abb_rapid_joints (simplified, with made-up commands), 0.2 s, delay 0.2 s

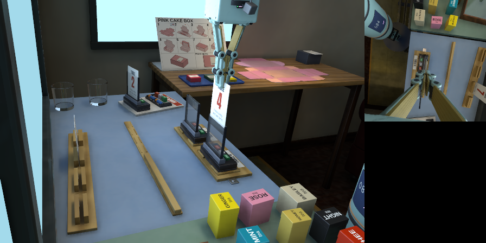R joints 12 16 121 0 42 -121, 598 -118 1147, 0 0 -100, 95 32 0, 0. Torso joints 163. Base. Camera 771 753 1402, -7 -91 -41, -100 5 7
MoveAbsJ [11.8,16.5,120.9,0.0,42.4,-120.7], v10, fine, tool0;
g_MoveTo 0.0;
Set_torso [162.9];
Set_base [0.0,0.0,0.0];

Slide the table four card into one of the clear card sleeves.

MoveAbsJ [11.8,19.5,123.4,0.0,36.8,-120.7], v200, fine, tool0;
g_MoveTo 0.4;
Set_base [-0.1,-0.1,0.0];
